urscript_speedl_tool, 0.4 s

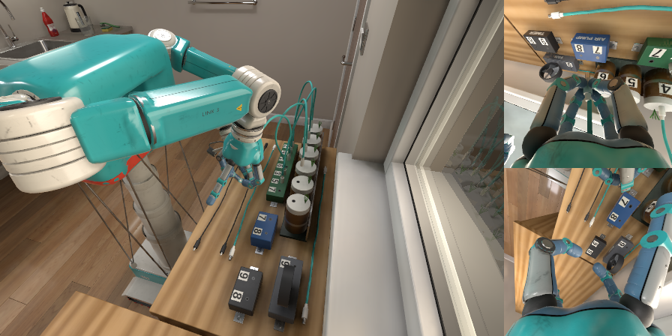R -47 390 407, -20 98 1, 81 18 -56, 26, tips 0 -20 111, 96 0 109, 0 20 111, -92 0 112. L -26 492 519, 32 84 -44, -33 54 78, 7, tips 0 10 122, 11 0 122, 0 -11 123, -10 0 122. Base. Camera 672, -2 66 75, 100 4 0

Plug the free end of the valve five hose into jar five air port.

speedl(in_tool([-0.031, -0.025, 0.137, -0.27, 0.11, -0.52]), a=5) # right
rq_move(202) # right
set_thumb([0.000, 0.000, 0.000]) # right
set_index([0.000, 0.000, 0.000]) # right
set_middle([0.000, 0.000, 0.000]) # right
set_ring([0.000, 0.000, 0.000]) # right
speedl(in_tool([-0.180, 0.049, -0.024, -0.50, -0.29, 0.02]), a=5) # left
rq_move(255) # left
set_thumb([0.000, 0.000, 0.000]) # left
set_index([0.000, 0.000, 0.000]) # left
set_middle([0.000, 0.000, 0.000]) # left
set_ring([0.000, 0.000, 0.000]) # left
set_base([0.000, 0.000, 0.000])
